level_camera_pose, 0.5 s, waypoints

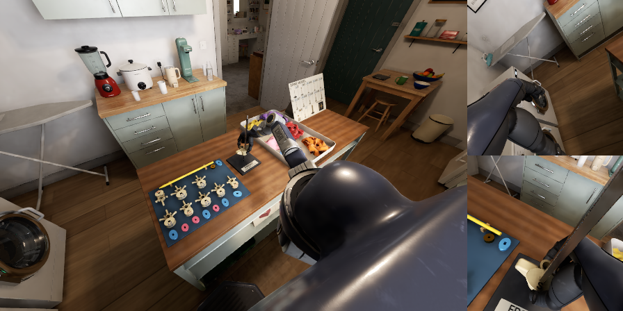R 53 580 641, -25 94 -22, -65 1 76, 34, tips 15 12 124, 15 77 125, 6 45 63, -10 43 56, -22 42 51. L -564 263 48, 0 100 0, 64 0 -76, 96, tips 15 12 123, 21 -106 124, 4 -106 125, -13 -107 122, -28 -104 102. Base. Head -40 45. Camera 1537, 0 70 71, 100 0 0
R513645410475594478435501576034t500500500i500500500m500500500r500500500l500500500 L359566262500600500564500424096t500500500i500500500m500500500r500500500l500500500 B500500500 E500500

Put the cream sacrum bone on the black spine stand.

R513660410475594478435501576019t501511499i501490499m500500501
